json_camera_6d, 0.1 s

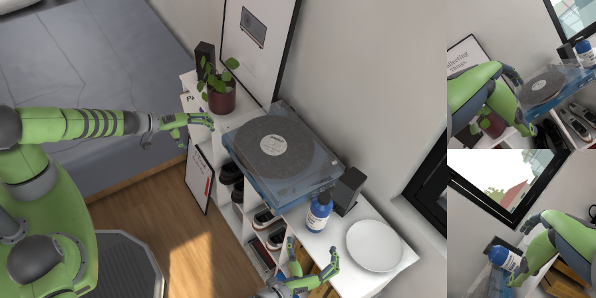R 253 282 1064, 30 -68 67, 95 21 -21, 108, tips 15 -21 142, 23 102 144, 6 102 144. L -88 -42 1243, 54 38 75, -79 54 29, 102, tips 15 18 143, 23 -99 144, 6 -100 143. Camera 1158, -3 -61 -79
{"right": {"position": [0.253, 0.282, 1.064], "rotation": [-0.002, -0.700, -0.714, 0.954, 0.213, -0.211], "gripper": 0.108, "thumb": [0.015, -0.021, 0.142], "index": [0.023, 0.102, 0.144], "middle": [0.006, 0.102, 0.144]}, "left": {"position": [-0.088, -0.042, 1.243], "rotation": [0.301, 0.749, -0.591, -0.787, 0.545, 0.290], "gripper": 0.102, "thumb": [0.015, 0.018, 0.143], "index": [0.023, -0.099, 0.144], "middle": [0.006, -0.100, 0.143]}}

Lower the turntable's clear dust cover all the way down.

{"done": true}
